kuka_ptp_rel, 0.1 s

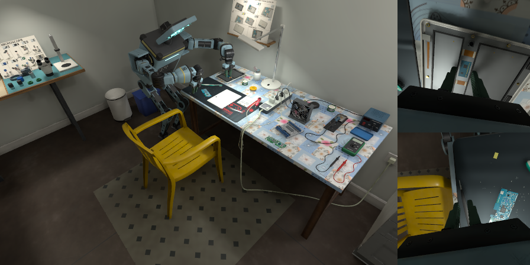R joints 124 22 -90 90 104 -95 69, 489 -75 47, -28 0 -96, 1 100 0, 18. L joints 108 56 -71 98 82 -97 26, 540 339 27, -1 0 -100, 24 97 0, 35. Torso joints 275. Base. Camera 1619 -1244 1035, -52 54 -66, 76 65 -6

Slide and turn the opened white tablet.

L: PTP_REL {A1 -0.23, A2 -0.20, A3 -0.08, A4 0.01, A5 -0.34, A6 0.19, A7 1.18}
L: GRIP(0.4)
